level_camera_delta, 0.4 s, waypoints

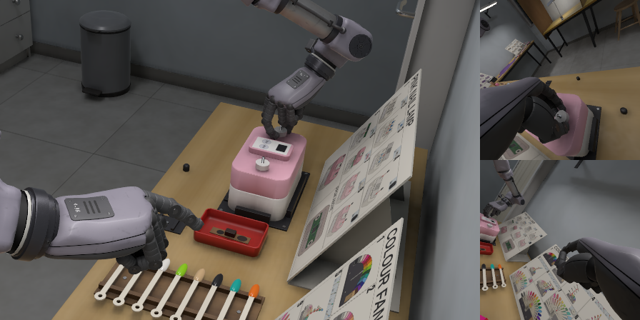R -52 467 526, 44 88 20, 79 -48 37, 0, tips 32 78 95, 26 110 122, 5 41 64, -11 37 59, -27 36 54. L 147 643 1160, 1 100 -1, 88 0 47, 18, tips 15 -31 124, 22 -64 125, 5 -63 125, -12 -42 56, -28 -39 51. Base. Camera 759, 5 53 85, 100 -10 0

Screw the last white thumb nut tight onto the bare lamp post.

R500500500500500500500t500501500i500500500m500500500r500500500l500500500 L500500500501512501485t503476491i499515495m500511495r500499500l500499499 B500500500
